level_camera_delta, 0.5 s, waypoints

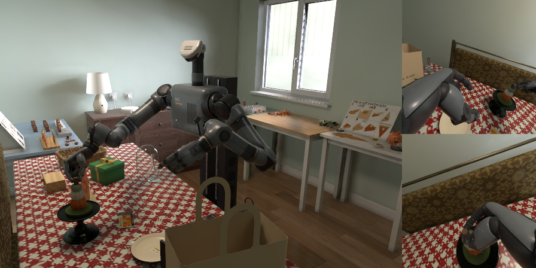R -474 479 1068, 26 65 -71, -96 24 -14, 1, tips 17 34 123, 24 57 124, 6 45 63, -14 42 56. L -117 400 1017, -71 64 29, 38 0 92, 30, tips 17 -15 123, 26 -78 125, 6 -44 75, -13 -40 67. Base. Camera 715, 0 27 96, 100 -1 0

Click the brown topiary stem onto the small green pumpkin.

R500507500501500500499t507528489i498475487m500500500r500500500 L499501499500500500501t500499500i500500500m500500500r500500500 B500500500
